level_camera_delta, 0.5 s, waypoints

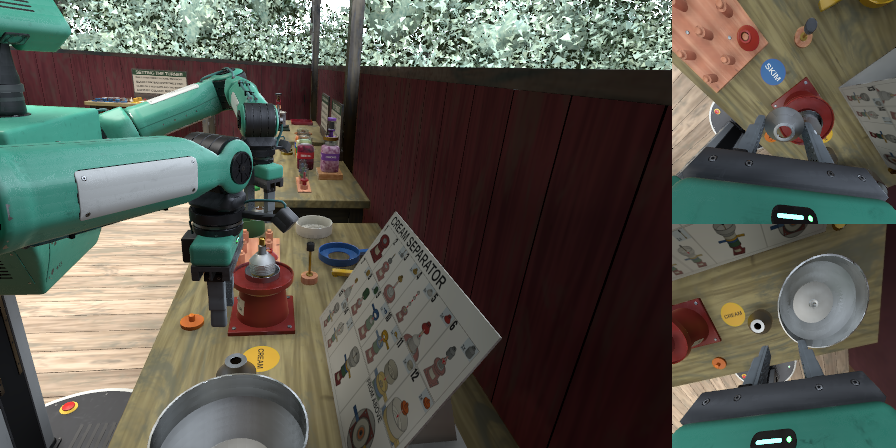R -143 326 482, 0 100 -1, 6 -1 -100, 41. L -158 320 856, -1 100 1, 75 1 -66, 55. Base. Camera 537, 2 37 93, 100 -6 0

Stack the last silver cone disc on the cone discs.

R500500500 L519505425500500499497 B500500500
